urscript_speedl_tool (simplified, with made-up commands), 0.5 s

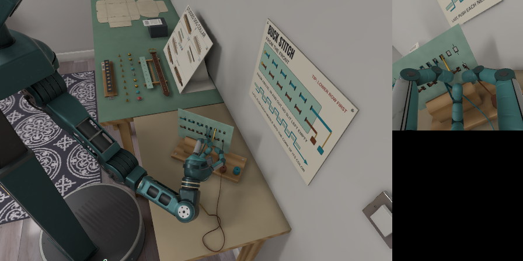R 93 737 600, 51 2 86, 44 85 -29, 16, tips 0 -17 137, 15 8 137, -14 8 136. Base. Camera 889, 3 74 67, 100 -4 0

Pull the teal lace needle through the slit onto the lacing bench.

speedl(in_tool([-0.004, -0.009, -0.002, 0.03, -0.02, 0.06]), a=5)
rq_move(227)
set_thumb([0.000, 0.000, 0.000])
set_index([0.000, 0.000, 0.000])
set_middle([0.000, 0.000, 0.000])
set_base([0.000, 0.000, 0.000])
